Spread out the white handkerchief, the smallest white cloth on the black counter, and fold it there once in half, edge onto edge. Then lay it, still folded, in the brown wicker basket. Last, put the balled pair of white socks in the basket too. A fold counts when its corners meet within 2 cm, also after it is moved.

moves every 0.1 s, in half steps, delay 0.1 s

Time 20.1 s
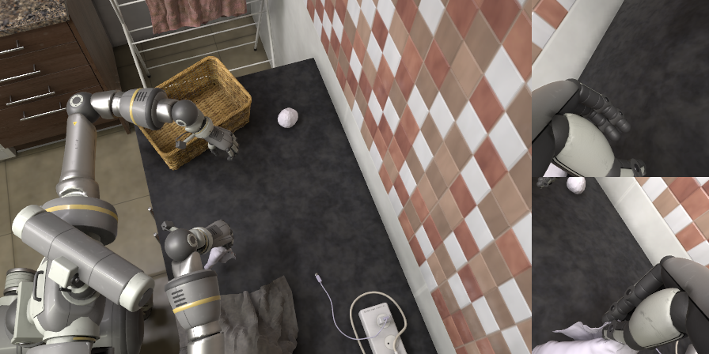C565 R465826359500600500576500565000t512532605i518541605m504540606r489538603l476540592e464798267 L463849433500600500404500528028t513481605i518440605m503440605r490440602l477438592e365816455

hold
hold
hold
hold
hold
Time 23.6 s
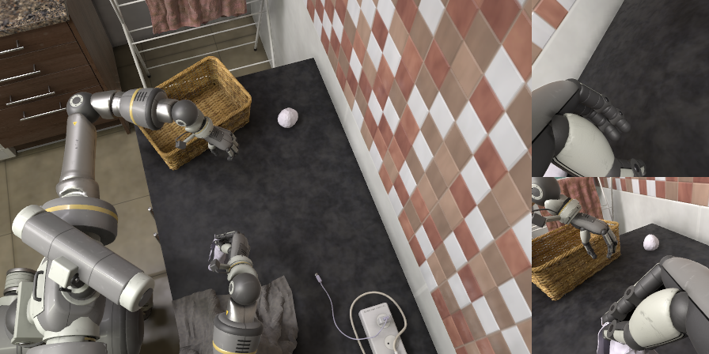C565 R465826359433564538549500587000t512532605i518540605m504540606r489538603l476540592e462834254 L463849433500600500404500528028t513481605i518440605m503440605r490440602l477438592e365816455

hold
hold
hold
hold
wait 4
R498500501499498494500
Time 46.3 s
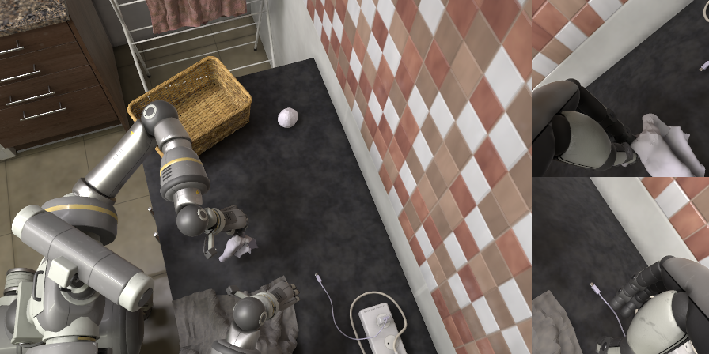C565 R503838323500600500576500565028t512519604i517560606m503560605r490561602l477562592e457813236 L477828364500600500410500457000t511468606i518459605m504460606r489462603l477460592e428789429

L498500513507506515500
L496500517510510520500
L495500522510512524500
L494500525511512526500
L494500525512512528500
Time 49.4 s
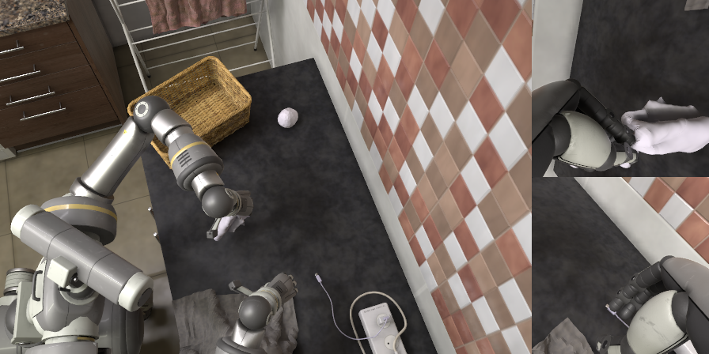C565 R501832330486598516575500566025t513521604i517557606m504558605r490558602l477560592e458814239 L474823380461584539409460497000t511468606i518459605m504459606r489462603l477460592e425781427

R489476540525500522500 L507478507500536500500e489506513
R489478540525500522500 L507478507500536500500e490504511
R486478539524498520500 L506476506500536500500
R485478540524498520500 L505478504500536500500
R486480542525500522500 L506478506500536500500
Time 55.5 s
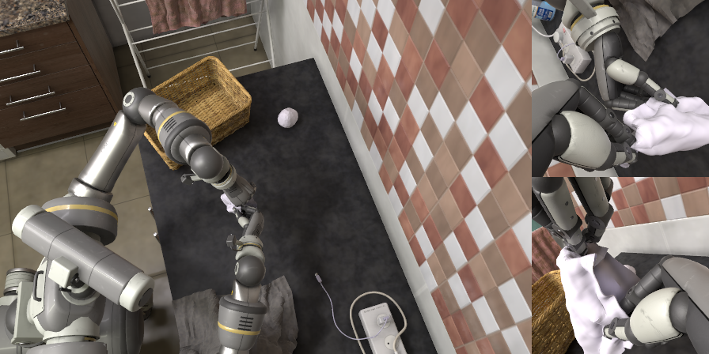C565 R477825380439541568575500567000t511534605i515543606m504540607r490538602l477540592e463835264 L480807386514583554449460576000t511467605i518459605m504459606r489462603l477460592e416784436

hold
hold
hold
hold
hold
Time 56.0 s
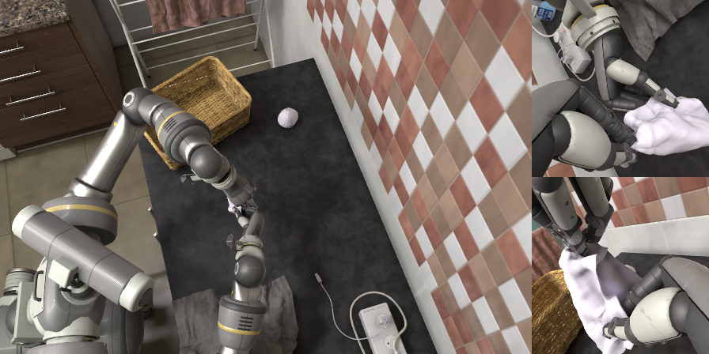C565 R477825380439541568575500567000t512534606i514544606m504540607r490538602l477540592e463835264 L480807386514583554449460576000t511467605i518459605m504459606r489462603l477460592e416784436

hold
hold
hold
hold
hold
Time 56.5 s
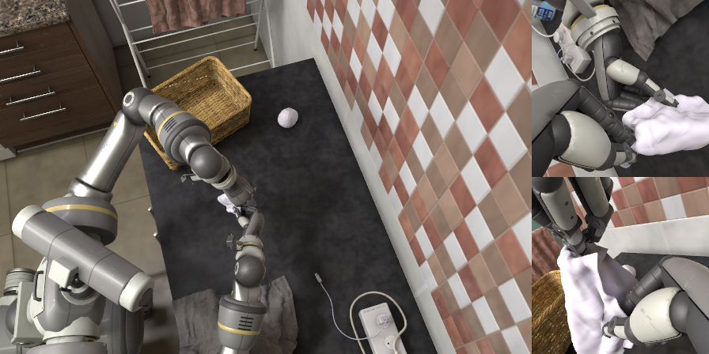C565 R477825380439541568575500567000t513534605i514544606m504539606r490538602l477540592e463835264 L480807386514583554449460576000t511467605i518459605m504459606r489462603l477460592e416784436

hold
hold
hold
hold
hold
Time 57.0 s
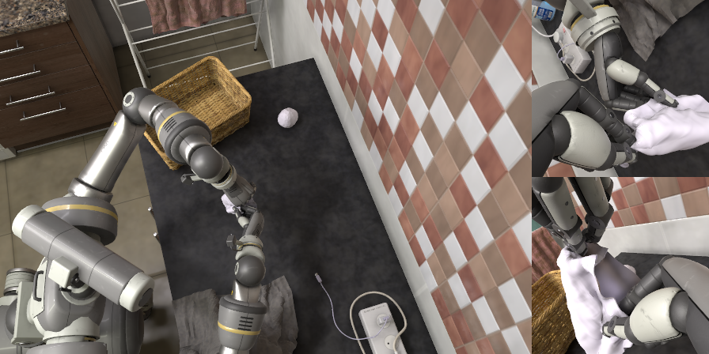C565 R477825380439541568575500567000t513535605i514545606m504539606r490538602l477540592e463835264 L480807386514583554449460576000t511467605i518459605m504459606r489462603l477460592e416784436

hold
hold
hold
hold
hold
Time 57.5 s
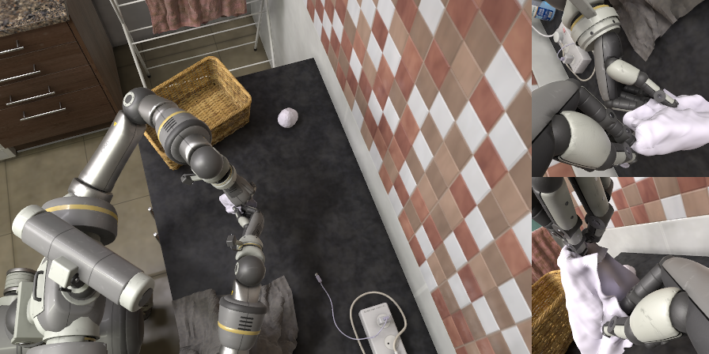C565 R477825380439541568575500567000t513535605i514545606m504539606r490538602l477540592e463835264 L480807386514583554449460576000t511467605i518459605m504459606r489462603l477460592e416784436

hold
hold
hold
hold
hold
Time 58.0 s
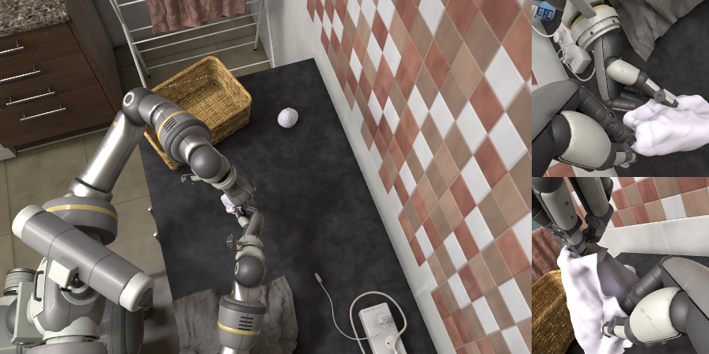C565 R477825380439541568575500567000t513535605i514545606m504539606r490538602l477540592e463835264 L480807386514583554449460576000t511467605i518459605m504459606r489462603l477460592e416784436

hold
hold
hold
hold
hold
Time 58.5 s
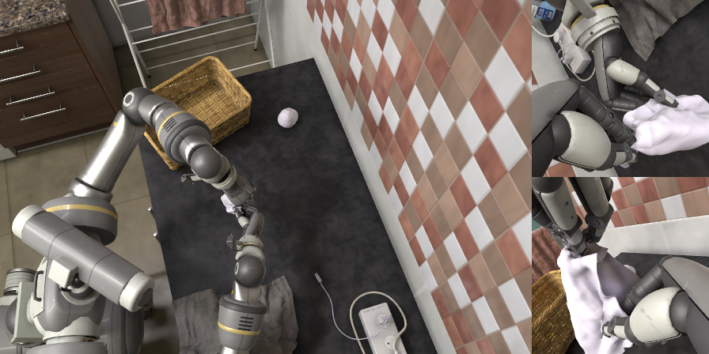C565 R477825380439541568575500567000t513535605i514545606m504539606r490538602l477540592e463835264 L480807386514583554449460576000t511467605i518459605m504459606r489462603l477460592e416784436

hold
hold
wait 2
R498502497496500498500 L498506504497496499500
R498504492491502494500 L493512507493490500500
R495504489484502486500 L486520511489482497500
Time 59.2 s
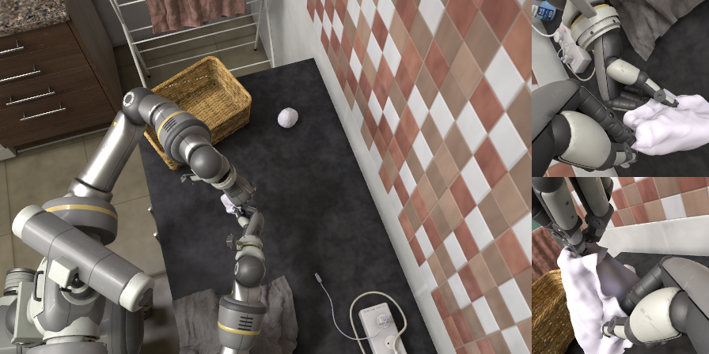C565 R477825380440542568575500567000t513535605i514545606m504539606r490538602l477540592e464835264 L480807386513584553448460576000t511467605i518459605m504459606r489462603l477460592e415785436

R492506484479500480500 L481526514486476497500
R491510482475500478500 L477530516483472496500
R490512480472500477500 L477532516481470495500
R490512483472500477500 L477534516481470495500e467532527
R490510483472502477500 L477534516481470495500e467536527
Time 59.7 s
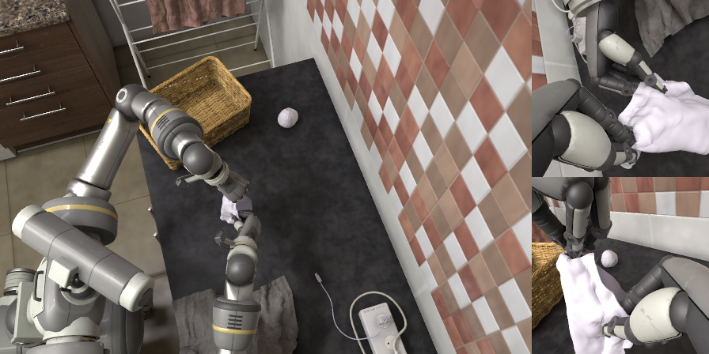C565 R475828375449564557575500566000t513535605i514545606m504539606r490538602l477540592e465825261 L474814389505590543431472567000t511467605i518459605m504459606r489462603l477460592e408790443

R489510486471502476500 L478534514482470494500
R487510487471500476500 L477532512482470494500
R487512489473500475500 L477534509481470495500
R488512491474500476500 L479534508481468495500
R486512492472502477500 L479534508481468495500
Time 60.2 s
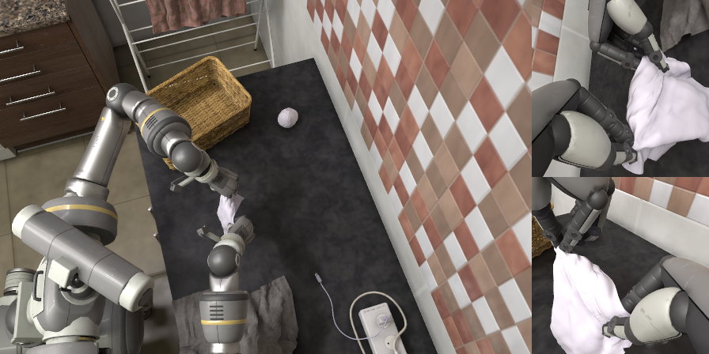C565 R473832371465585540576500565000t513534605i514545606m504539606r490538602l477540592e465814261 L468823392500596529415485550000t511467605i518459605m504459606r489462603l477460592e399798449

R486512492471502476500 L479534508481470495500
R484514493471500476500 L478534506481470495500
R487514494472500477500 L478534506483470496500
R489514493475502478500 L481532507483472496500
R489512493476502480500 L484528508486474497500
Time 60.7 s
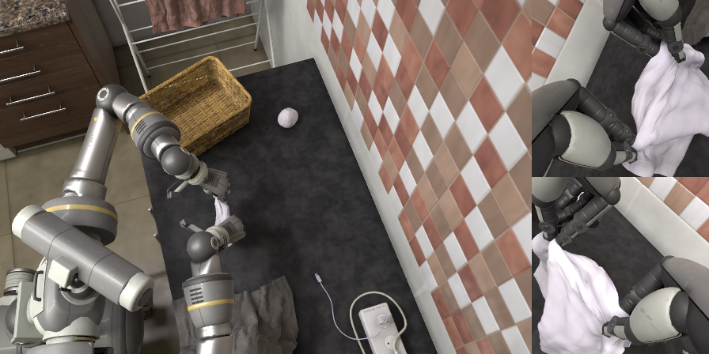C565 R469836368488598514576500565000t513535605i514545606m504539606r490538602l477540592e465803268 L462833393498600509403496523000t511467605i518458605m504459606r489462603l477460592e389804453

R491510494482500485500e494470520 L488522507489480497500
R497506495488500491500 L491514505492488498500
L494506506
L499502506
R504502495
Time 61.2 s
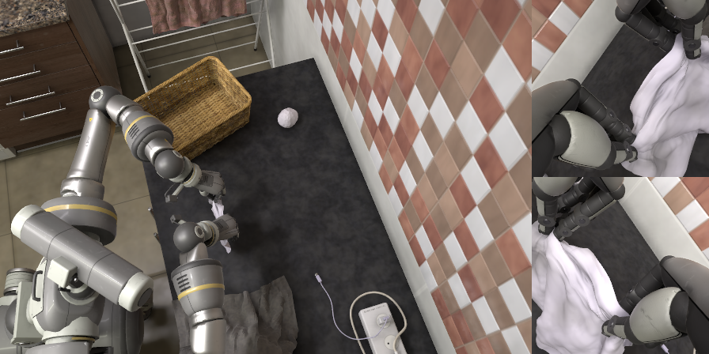C565 R467838368500600500577500564000t514535605i514545606m504539606r490538602l477540592e464797273 L459838393500600499400500508000t512466605i518457606m504459606r489462603l477460592e384808454

hold
hold
hold
hold
hold
hold
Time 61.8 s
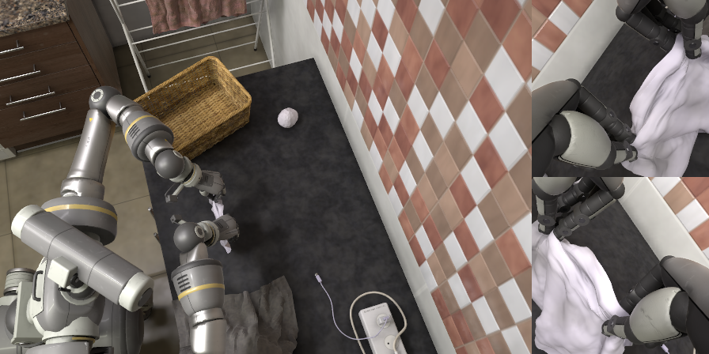C565 R467838367500600500577500564000t514535605i514545606m504539606r490538602l477540592e464797273 L459838393500600499400500508000t512466605i518457606m504459606r489462603l477460592e384808454

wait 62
R516502500 L514500508
R532502506 L532500513503502501500
R552502513 L551500518503504501500
R565500519500500500500 L565500521501506502500e535498495
R574500521500498500500 L576498524500508500500
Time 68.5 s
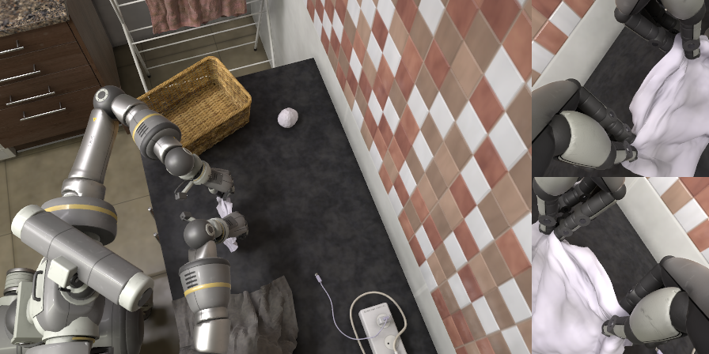C565 R475838370500600500577500564000t514535605i514545606m504539606r490538602l477540592e464798275 L467838395500600500400500509000t512466605i518457606m504459606r489462603l477460592e387807453

R579500522 L581500525502508499500
R575498522 L577498523502506499500
R566498520 L569496521502506499500
R553502517 L556498515500506500500
R538502512 L540500511
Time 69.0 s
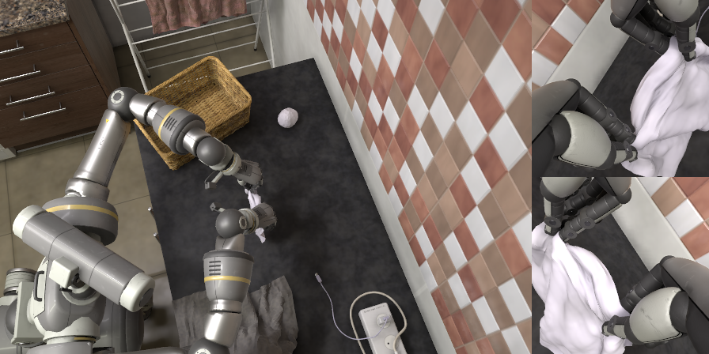C565 R493838376500600500576500565000t514535605i514545606m504539606r490538602l477540592e465801281 L486838401500600500401500515000t512466605i518457606m504459606r489462603l477460592e398804450

R519500505 L520498506
R506498501
L500500500
R502500499500498500500
hold
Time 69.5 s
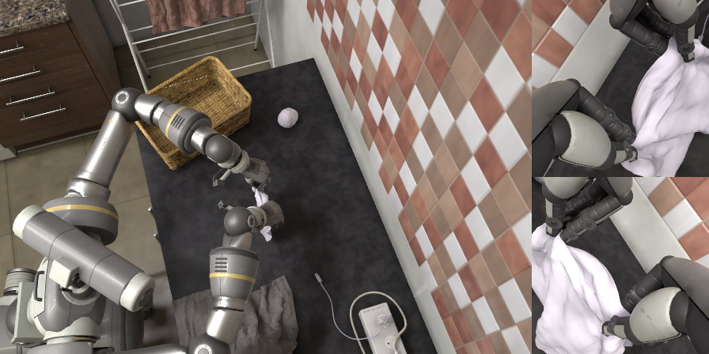C565 R497838377500600500576500565000t514535605i514545606m504539606r490538602l477540592e465802284 L490838402500600500401500516000t511466605i518457606m504459606r489462603l477460592e402803449

R500500500500500500500
hold
hold
R448492485 L448490487
R392484470 L392482473e434516522
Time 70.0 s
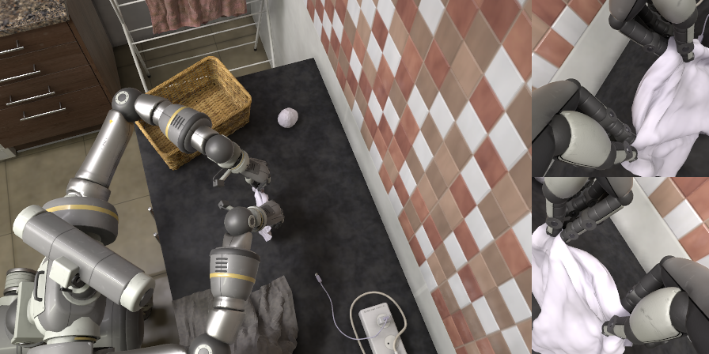C565 R496838377500600500576500565000t514535605i514545606m504539606r490538602l477540592e465802284 L489838401500600500401500516000t511466605i518457606m504459606r489462603l477460592e402803449

R353486459 L351486460e416524523
R361512461 L359514462e415528522
R470578490496500509500 L470578493e474526507
R593632525494500518500 L590632525e547520492
R643656539493500523500 L641656538e586520483
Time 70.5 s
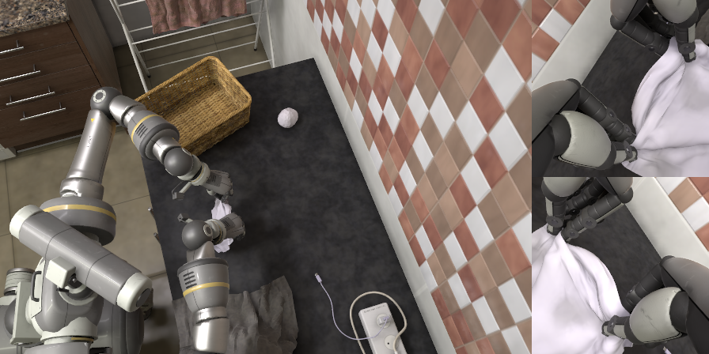C565 R471841370499600500576501565000t514535605i514545606m504539606r490538602l477540592e465800275 L464841394501600500401501516000t511466605i518457606m504459606r490462603l477460592e385809454

R620630532494500525500 L617628534
R593594525494500525500 L587594527
R576578521494500525500 L571578520
R559568516493500523500 L556568515
R539548509495500519500 L535548511
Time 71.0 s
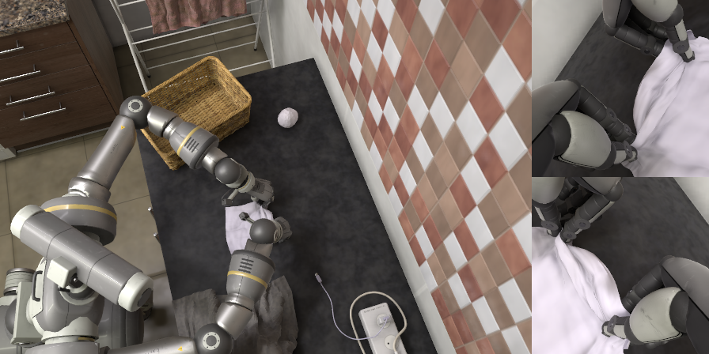C565 R501875378473596493572525564000t514535605i514545606m504539606r490538602l477540592e464821292 L493874403499600499401499516000t511466605i518457606m504459606r490462603l477460592e405813449

R517520504497500511500 L515520505
hold
hold
hold
hold
